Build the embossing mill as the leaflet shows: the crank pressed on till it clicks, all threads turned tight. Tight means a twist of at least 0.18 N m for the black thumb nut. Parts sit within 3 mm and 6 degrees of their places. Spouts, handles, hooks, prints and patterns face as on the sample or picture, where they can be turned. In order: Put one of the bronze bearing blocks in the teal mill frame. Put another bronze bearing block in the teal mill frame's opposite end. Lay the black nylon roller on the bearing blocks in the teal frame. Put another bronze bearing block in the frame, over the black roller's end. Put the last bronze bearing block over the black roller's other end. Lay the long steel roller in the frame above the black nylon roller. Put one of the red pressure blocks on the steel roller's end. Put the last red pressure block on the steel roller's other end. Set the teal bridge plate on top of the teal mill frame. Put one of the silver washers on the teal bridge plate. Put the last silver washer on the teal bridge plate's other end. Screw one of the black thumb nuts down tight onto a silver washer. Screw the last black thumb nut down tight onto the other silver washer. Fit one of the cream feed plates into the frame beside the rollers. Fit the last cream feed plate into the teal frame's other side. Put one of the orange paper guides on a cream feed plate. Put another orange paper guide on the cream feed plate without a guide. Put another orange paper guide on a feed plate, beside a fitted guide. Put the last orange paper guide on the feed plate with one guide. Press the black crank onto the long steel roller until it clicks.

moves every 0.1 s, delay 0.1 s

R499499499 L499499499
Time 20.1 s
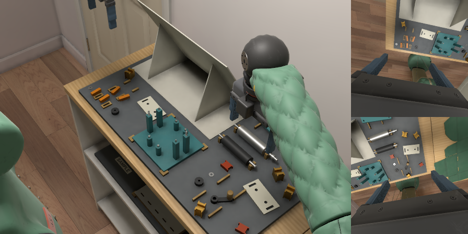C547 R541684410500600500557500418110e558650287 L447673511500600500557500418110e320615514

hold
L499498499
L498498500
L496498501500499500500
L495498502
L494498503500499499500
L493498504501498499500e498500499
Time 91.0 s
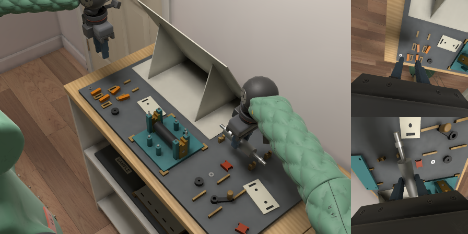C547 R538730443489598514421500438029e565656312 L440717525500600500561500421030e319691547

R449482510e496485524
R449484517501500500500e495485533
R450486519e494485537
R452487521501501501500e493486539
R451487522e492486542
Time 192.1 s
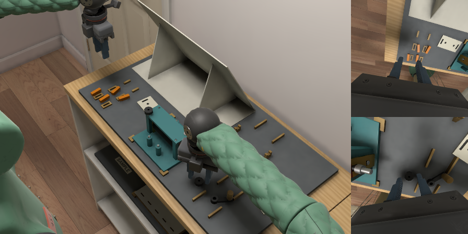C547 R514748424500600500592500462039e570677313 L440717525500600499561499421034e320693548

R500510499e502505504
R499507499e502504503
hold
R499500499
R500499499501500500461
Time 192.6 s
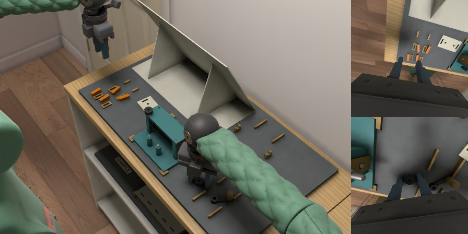C547 R514752425500600500592500462039e571678314 L440717525500600499561499421034e320693548

hold
hold
hold
L500498499
hold
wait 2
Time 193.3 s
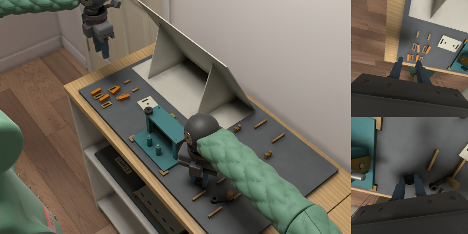C547 R514752425500600500592500462024e571678313 L440717525500600499561499421034e320693548

R499490500500499500500
R498481502500497499500
R496471509500494498500
R494466516500490497500e497481522
R492462523500487497500e495476530
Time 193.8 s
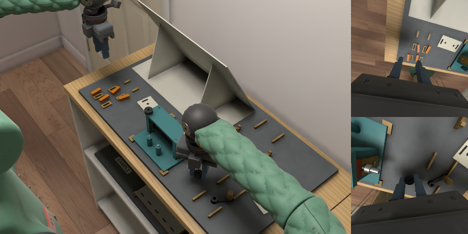C547 R513743427502600500595498468024e570675315 L440717525500600499561499421034e320693548

R490461527500486496500
R490461529500485496500
R490462529499485496500
R490464528499486496500
R489470527499488496500e491482535
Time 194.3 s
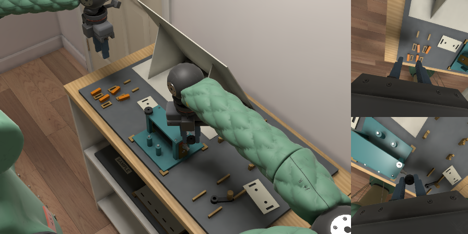C547 R508724442509600500599491493024e567662331 L440717525500600499561499421034e320693548

R491490521500491497500e494493529
R495510513500494498500e499506521
R498519505e502512513
R500515501
R500507499
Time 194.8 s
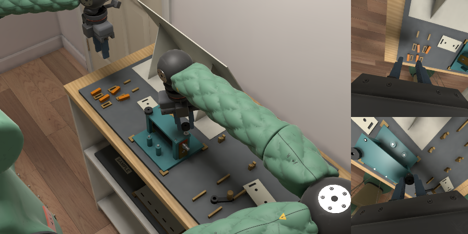C547 R505724451512599501599488506024e564659343 L440717525500600499561499421034e320693548

R499502498
hold
hold
hold
hold
hold
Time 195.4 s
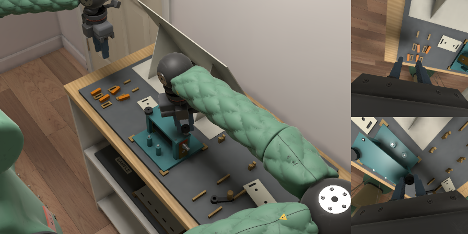C547 R505725451512599501599488505024e565660343 L440717525500600499561499421034e320693548

R500499499
R500501499
R500502499
R500501499501499500500
hold
R501499499
